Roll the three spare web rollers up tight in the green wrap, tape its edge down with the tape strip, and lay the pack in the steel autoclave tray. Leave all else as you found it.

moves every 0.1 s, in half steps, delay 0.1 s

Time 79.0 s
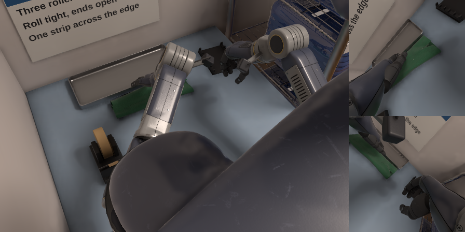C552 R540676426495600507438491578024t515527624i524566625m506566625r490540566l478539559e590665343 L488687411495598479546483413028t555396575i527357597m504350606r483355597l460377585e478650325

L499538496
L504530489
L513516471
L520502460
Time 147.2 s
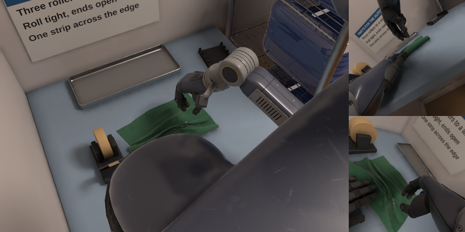C552 R509683402498600501420498560016t515531624i524562625m506563625r490540566l478539559e587665344 L507709366480590540540544420030t555396574i527356597m504346602r482355597l460377585e499658253

R517504493500524500500
R517502493500526500500
R517502491500526500500 Lm500503503
R517502491502524500500
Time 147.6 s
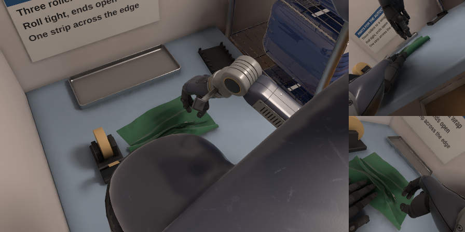C552 R513684401498600501436498576016t515531624i524562625m506563625r490540566l478539559e590666339 L507709367480590540540544420030t555396574i527356597m504347602r482355597l460377585e499658253

R513502494500518500500
R508500497500508500500
hold
hold
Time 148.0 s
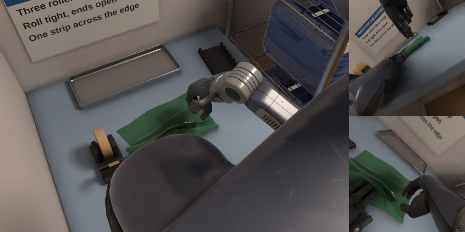C552 R515684400498600502444497583016t515531624i524562625m506563625r490540566l478539559e591666338 L507709367480590540540545420029t555396574i527356597m504347602r482355597l460377585e499658253

hold
hold
R500514498
R500528498 Lm501503503
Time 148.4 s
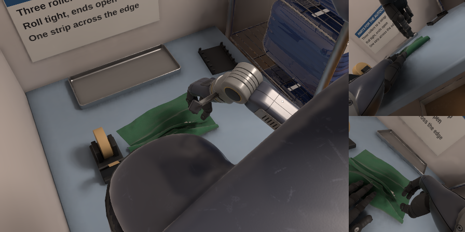C552 R515684400498600502444497583016t515531624i524562625m506563625r490540566l478539559e591666338 L507709367480590540540545420029t555396574i527356597m504347602r482355597l460377585e499658253

R502530498
R502526498 Lm501503504
R502522498 Lm500502503
R500518498 Lm500503504
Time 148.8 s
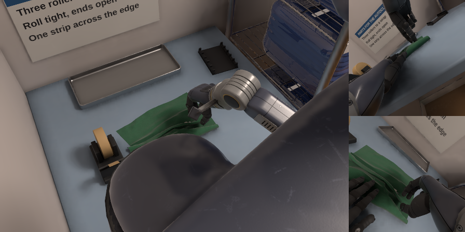C552 R515691400498600502444498583016t515531624i524562625m506563625r490540566l478539559e593666337 L507709367480590540540545420029t555396574i527356597m505347602r482355597l460377585e499658253

Lm500503503
R502502498
hold
Rt500506500i500496500m500496500
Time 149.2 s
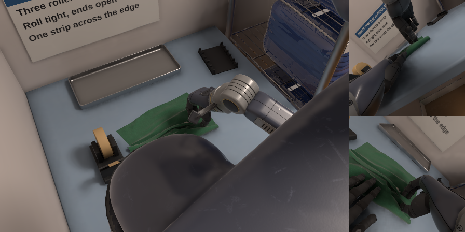C552 R515693400498600502444497583016t515531624i524562625m506563625r490540566l478539559e593666336 L507709367480589540540545420029t555396574i527356597m504347602r482355597l460377585e499658253

hold
Rt500506500i500496500m500496500
Rt500505500i499496500m500495500
Rt500505500i500496500
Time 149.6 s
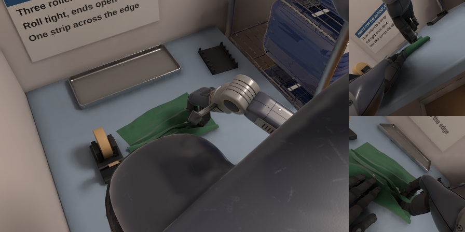C552 R515693400498600502444497583007t515536625i524558625m506559625r490540566l478539559e593666336 L507709367480590540540545420029t555396574i527356597m504347602r482355597l460377585e499658253

Rt500505500i500495500m500495500 Lm500502503
Rt500506500i500495500m500495500
Rt500506500i500495500m500495500
Ri500494499m500495499
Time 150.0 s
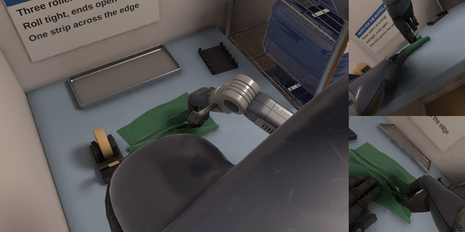C552 R515693400498600502444497583000t515541625i524553626m506553625r490540566l478539559e593666336 L507709367480590540540545420030t555396574i527356597m504346602r482355597l460377585e499658253

Rt500506499i499494499m500494500
Rt500509497m500495498r500500499
Rt501514496i497493498m500493497r500500497l501500498 Lm501503503
Rt501516495i497493497m499493496
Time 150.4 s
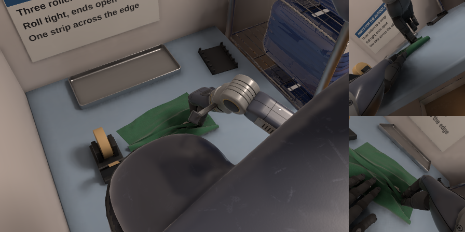C552 R515693400498600502444497583000t515540626i525550626m506551627r490540566l478539559e593666336 L507709367480590540540545420030t555396574i527356597m504346602r482355597l460377585e499658253

Rt501516495r500500497l501500497 Lm501502502
R500494502r500500497
R499486504r500500497l500500498 Lm500502502
R497480507r500500497l500500498 L500494498
